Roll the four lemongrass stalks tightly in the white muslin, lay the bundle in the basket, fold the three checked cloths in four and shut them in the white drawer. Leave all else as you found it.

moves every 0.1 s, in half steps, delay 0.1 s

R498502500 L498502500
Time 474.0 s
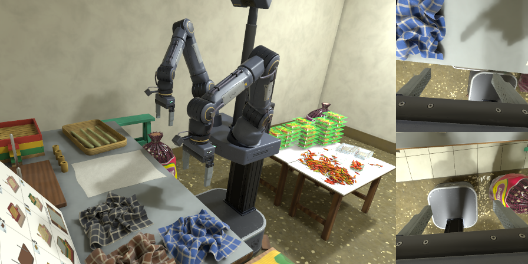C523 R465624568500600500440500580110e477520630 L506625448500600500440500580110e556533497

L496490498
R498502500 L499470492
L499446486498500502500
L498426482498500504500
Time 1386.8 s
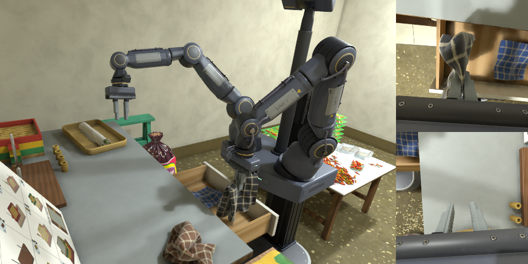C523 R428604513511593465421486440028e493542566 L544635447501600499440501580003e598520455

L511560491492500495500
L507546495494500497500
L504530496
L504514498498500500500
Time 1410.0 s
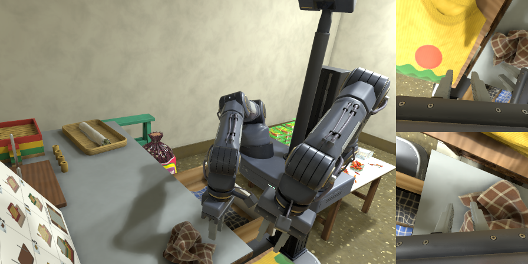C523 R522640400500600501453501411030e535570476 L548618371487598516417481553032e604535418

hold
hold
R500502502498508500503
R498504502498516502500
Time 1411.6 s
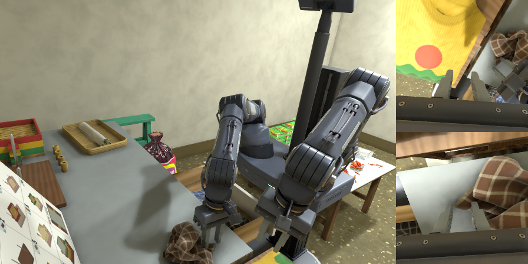C523 R519650400498600499415498447033e535571476 L548618371487598516417481553032e604535418

R500506502500500500497
R500502502500500500509
hold
R502502504
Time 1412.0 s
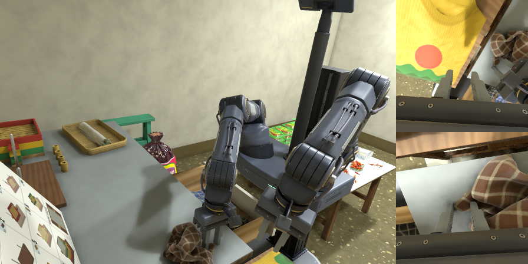C523 R519651400498600499415497447030e535572475 L548618371487598516417481553032e604535418

hold
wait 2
R502502504500500500492
hold
hold
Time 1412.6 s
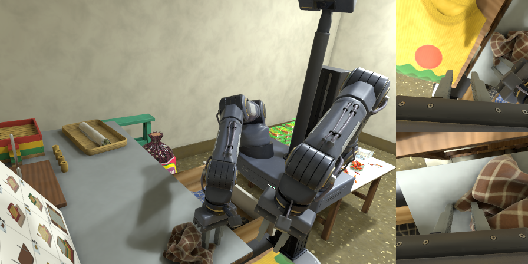C523 R519651400497600498415497447032e535572475 L548618371487598516417481553032e604535417

hold
R502502504500500498492
hold
R502502504500500498492
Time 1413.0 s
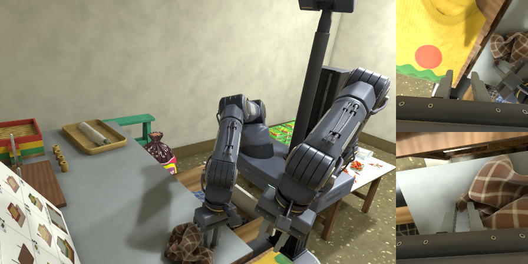C523 R519651400497600498415497447019e535571476 L548618371487598516417481553032e604535417

hold
R502502504502500500496
hold
R504502504500500500497
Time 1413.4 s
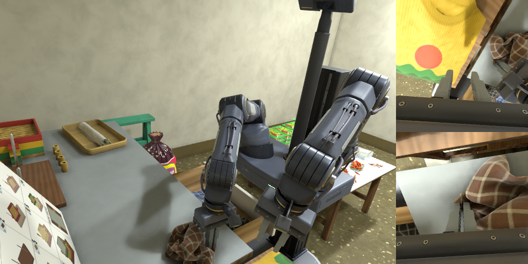C523 R519651400497600499415497447005e535572475 L548618371487598516417481553032e604535418

hold
hold
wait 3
R501496506498498496500
R501488510497498494500
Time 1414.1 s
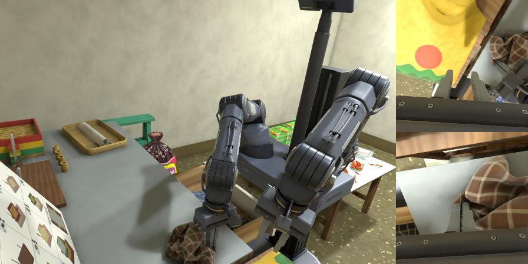C523 R519651400497600498415497447002e535571476 L548618371487598516417481553032e604535418

R499476514495500491500
R499468514493500489500
R496468518489500491500
R492472519487500493500
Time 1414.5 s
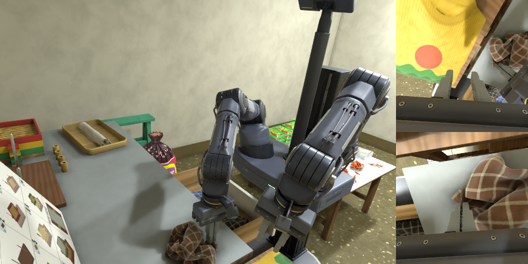C523 R519647402503600495415500447002e532566479 L548618371487598516417481553032e604535418

R490476521484500495500
R490478519482498496500
R488478521482498496500
R488478521484500497500
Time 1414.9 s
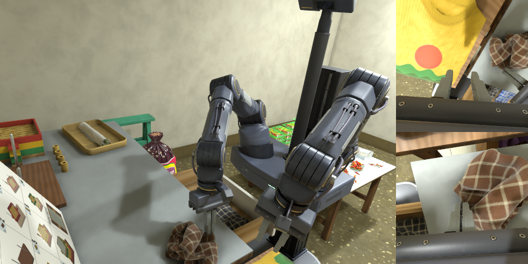C523 R517642405507598484416497446002e526557488 L548618371487598516417481553032e604535418

R490484517488500497500
R495490512492500499500
R497494506496500500500
hold
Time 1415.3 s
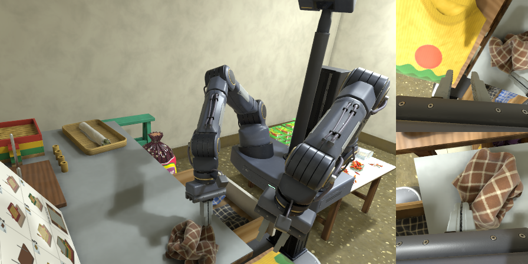C523 R515639408509596475416494447002e522551494 L548618371487598516417481553032e604535417

hold
hold
R491492509492498495500 L493504511498498498500
R479486514487498491500 L484512521498496498500
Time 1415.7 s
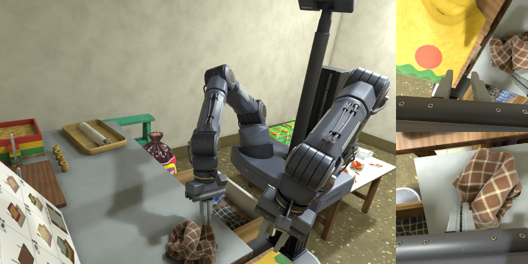C523 R515639408509596474416494447002e522551495 L548618371487598516417481553032e604535417

R464476521479498484500 L471520529496492496500
R460474522474498480500 L467524533494490495500
R460472522472498479500 L464528539495490493500
R466474519474496481500 L464528541495490493500
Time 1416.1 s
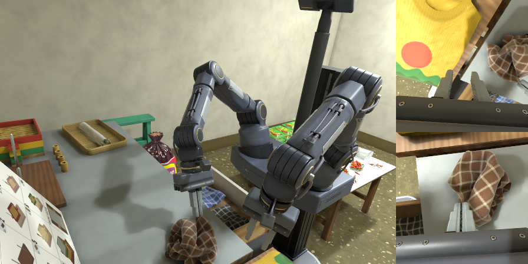C523 R508635412521589460416495446002e512551505 L542623376490599513414485548032e601534419

R474480516481498486500 L464532543494490495500
R479486514491500493500 L464534543492488495500
R487490509494498495500 L466536543492488495500
R491492505 L464536543494488497500
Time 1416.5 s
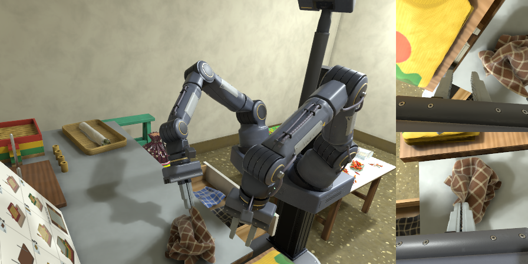C523 R502631415528582451416496446002e504553515 L535630385493599508410491542032e594535423

R493496507496500498500 L462538547494488497500
R493494505496500498500 L464536545494488495500
R493494507494500495500 L466534543494488495500
R493496505 L470532537494490497500
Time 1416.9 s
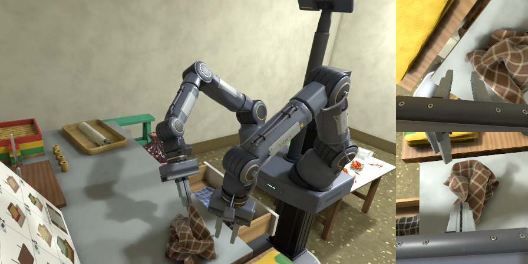C523 R501630416530580449416496445002e502554517 L527638394496600504406495534032e586537427

R495496506496500498500 L477524532496492498500
L486514521
R500496502 L493506509498498500500
hold
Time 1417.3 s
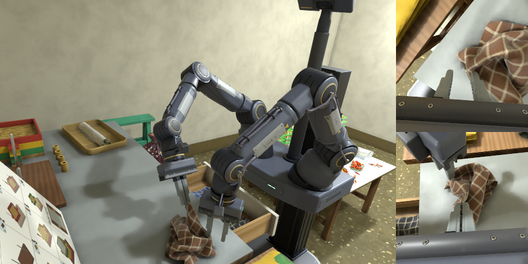C523 R500630417532579447416497445002e501555519 L522643399497600501404497529032e580539431

hold
L502498502
L502498502500500500492
R498498500 L501496506494502501500
R496498498 L503496510486504505500
R494496495 L502494518477508506500
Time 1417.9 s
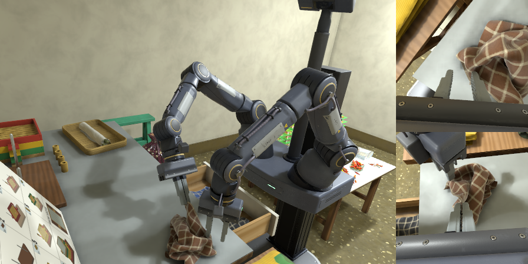C523 R499629416532579447416497445002e501555519 L522643400497600499405498530032e580538432

R492496495 L504492520473510508500
R490498495 L502492520469510509500
R493498493 L502494518469508509500
R493496493 L500498520469508509500
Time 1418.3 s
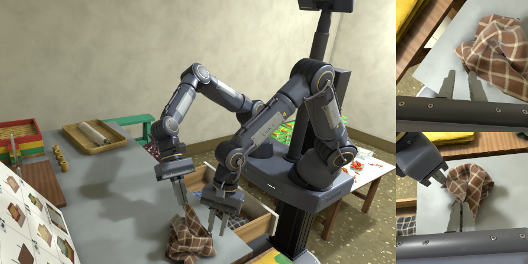C523 R497629415532579447416497445002e500556517 L523642403491598481407498536024e580533442

R491496493 L498500520471508511500
R490496495 L496502520471508511500
R493498493 L494502518471508513500
R493498493 L494504518473508514500
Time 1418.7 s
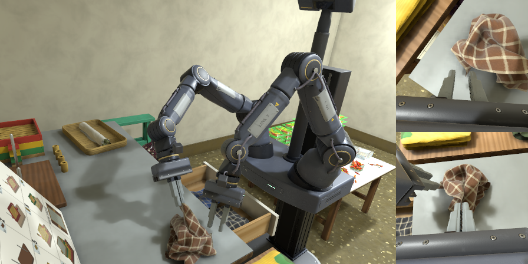C523 R495629414532579447416497445002e500558516 L522642407482591462409500541024e577530458

R495498493 L495504516475508512500
R496498496 L495502512481506508500
R498498498 L497500508485504507500
hold
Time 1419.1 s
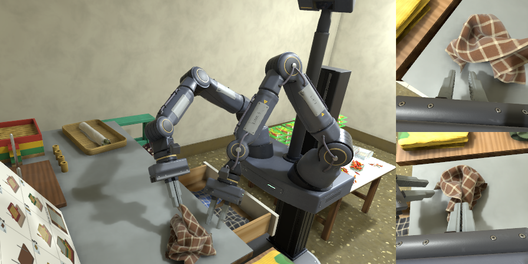C523 R494629412532579447416497445002e500559514 L520643410473581448411500547024e571535478

L502500502
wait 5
R504498500
hold
hold
hold
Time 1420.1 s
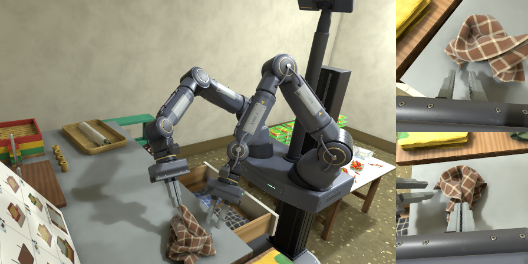C523 R494629412532579447416497445002e500559514 L520643411471579446412500547024e570537482

L500504496
L499510490
L497516486
L496520482
R502498500 L496522482
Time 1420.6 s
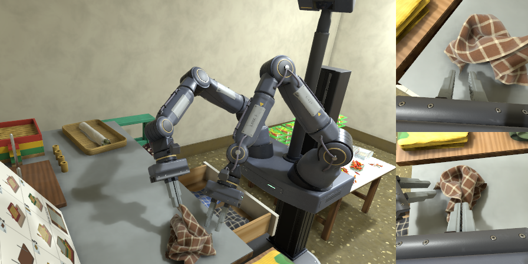C523 R494629412532579447416497445002e500559514 L520645409471579445412500547024e568539481

L496520482
L497514486
L499508492
L500504496
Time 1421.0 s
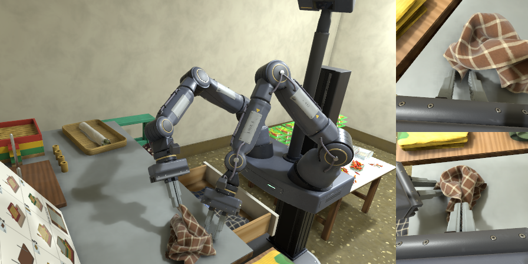C523 R494629412532579447416497445002e500559514 L518649405471579446412500547024e564542478

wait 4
L502498502500500500492
hold
hold
hold
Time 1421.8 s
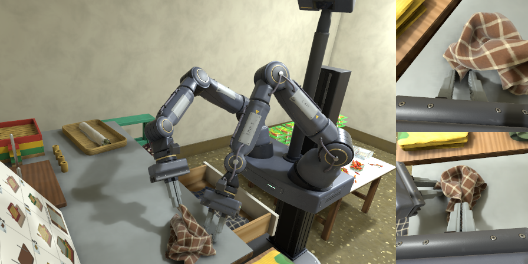C523 R494629412532579447416497445002e500559514 L518650405471579446412500547024e563543478

hold
L502498500500500500493
hold
L502498500500500500497
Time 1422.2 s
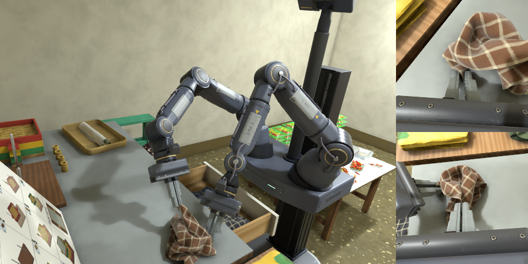C523 R494629412532579447416497445002e500559514 L518650405471579446412500547007e563543478

hold
L502498500500500502497
hold
hold
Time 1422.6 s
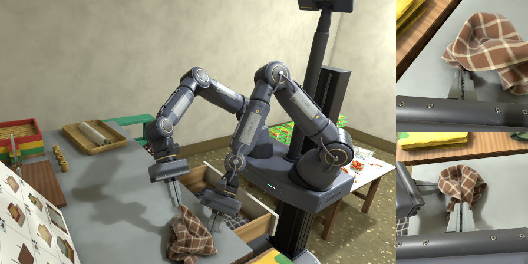C523 R494629412532579447416497445002e500559514 L518650405471579446412500547002e564543478

hold
hold
R497496506498500502500 L502492500502506498500
R495494512496498504500 L504482500504514496500
R490490519493498505500 L506474501509524493500
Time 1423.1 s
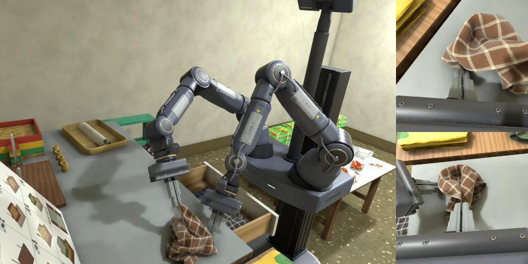C523 R493628413531578446416496445002e500559515 L518649404470579447413500549002e564542477

R490488523491496505500 L508468501511530491500
R488486525491496505500 L508466501511532493500
R488486525491496507500 L508464501509534493500
R488488523493498507500 L504468502507534491500
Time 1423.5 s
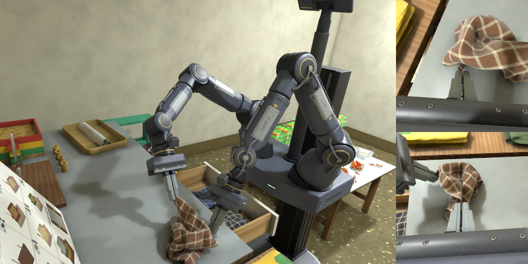C523 R490626417530576443418489444002e498557521 L520643405465584460425500567002e576531460

R486488525493498505500 L502468500503534490500
R488488525494498503500 L498474502501532490500
R488486525493498505500 L496478502497532490500
R488486525493498505500 L496478502497534490500
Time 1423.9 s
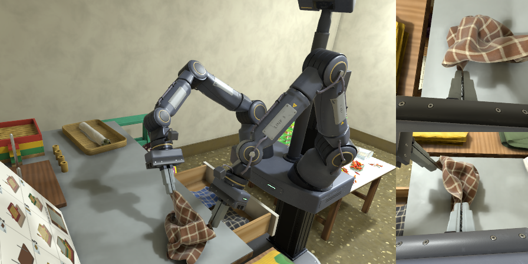C523 R487624422527575439419483443002e497555527 L519637405463588470443504582002e589527443

R488488525493496505500 L496478502497534490500
R488488525493498505500 L496480502497534490500
R488488525493498505500 L494480503495534489500
R488486525495498506500 L496478502495534489500
